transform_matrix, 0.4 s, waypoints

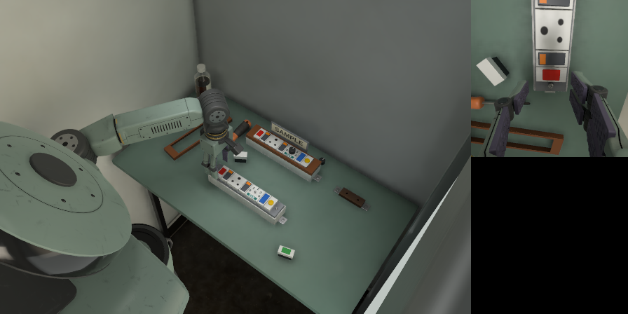R 638 176 73, 0 0 -100, -100 -6 0, 57. Base. Camera 94 -374 1130, 45 40 -80, 65 -76 -1
matrix: 0.059 -0.998 0.004 0.638 -0.998 -0.059 0.000 0.176 0.001 -0.004 -1.000 0.073; gripper: 0.057
base: 0.000 0.000 0.000

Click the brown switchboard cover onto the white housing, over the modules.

matrix: 0.485 -0.874 0.004 0.665 -0.874 -0.485 0.001 0.231 0.001 -0.004 -1.000 0.087; gripper: 0.074
